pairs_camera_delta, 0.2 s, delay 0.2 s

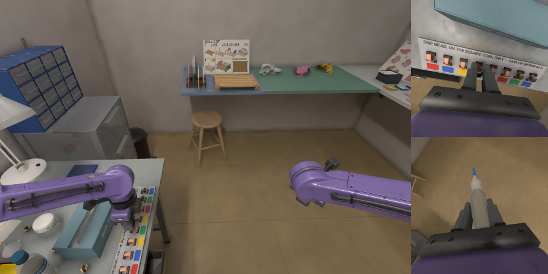R 335 184 621, 44 38 81, 70 43 -57, 34. L -250 284 637, -8 80 59, -8 -60 80, 17. Base. Camera 668, 0 -80 -60

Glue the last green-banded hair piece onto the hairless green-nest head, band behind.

R: position x=+0 y=+0 z=+0 grip=-1 | L: position x=+1 y=+4 z=+3 rotation rx=+0.3 ry=+0.1 rz=-0.1 grip=-4 | base forward=+0 left=+0 turn_left=+0.0
